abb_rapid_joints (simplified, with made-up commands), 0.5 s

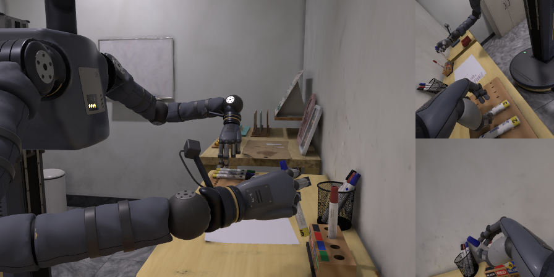R joints 5 46 -15 104 140 -7 -28, 580 -226 168, 46 87 -18, 85 -37 37, 11, tips 15 31 125, 24 57 126, 6 57 126, -10 43 56, -22 42 51. L joints 30 58 -27 95 99 -90 -75, 449 320 73, 0 0 -100, 11 99 0, 28, tips 15 -26 124, 24 -69 125, 6 -69 125, -10 -40 66, -22 -39 60. Torso joints 626. Base. Camera 473 -866 354, -7 98 -16, 100 7 0
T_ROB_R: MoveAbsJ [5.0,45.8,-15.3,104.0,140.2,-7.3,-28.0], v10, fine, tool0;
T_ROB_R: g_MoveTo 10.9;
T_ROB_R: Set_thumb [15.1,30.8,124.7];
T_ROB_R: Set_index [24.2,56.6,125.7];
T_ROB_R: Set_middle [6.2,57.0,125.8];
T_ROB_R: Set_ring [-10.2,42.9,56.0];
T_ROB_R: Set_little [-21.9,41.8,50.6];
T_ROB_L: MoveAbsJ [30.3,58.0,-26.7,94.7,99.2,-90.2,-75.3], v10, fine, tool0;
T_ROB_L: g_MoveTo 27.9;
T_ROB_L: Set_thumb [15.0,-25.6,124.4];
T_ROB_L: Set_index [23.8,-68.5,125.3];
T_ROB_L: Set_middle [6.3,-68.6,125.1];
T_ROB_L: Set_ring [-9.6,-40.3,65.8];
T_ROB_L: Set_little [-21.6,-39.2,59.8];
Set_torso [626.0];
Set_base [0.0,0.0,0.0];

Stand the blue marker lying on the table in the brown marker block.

T_ROB_R: MoveAbsJ [4.8,34.3,-12.5,103.5,140.6,6.5,-25.8], v100, fine, tool0;
T_ROB_R: g_MoveTo 0.0;
T_ROB_R: Set_thumb [15.1,45.8,119.7];
T_ROB_R: Set_index [22.9,50.5,123.6];
T_ROB_R: Set_middle [5.6,49.1,122.5];
T_ROB_R: Set_ring [-10.6,42.3,55.8];
T_ROB_R: Set_little [-21.1,41.0,51.0];
T_ROB_L: g_MoveTo 28.0;
T_ROB_L: Set_thumb [15.0,-25.1,124.4];
T_ROB_L: Set_index [23.8,-69.1,125.1];
T_ROB_L: Set_middle [7.1,-69.0,125.0];
T_ROB_L: Set_ring [-9.6,-40.8,65.4];
T_ROB_L: Set_little [-21.5,-39.3,59.9];
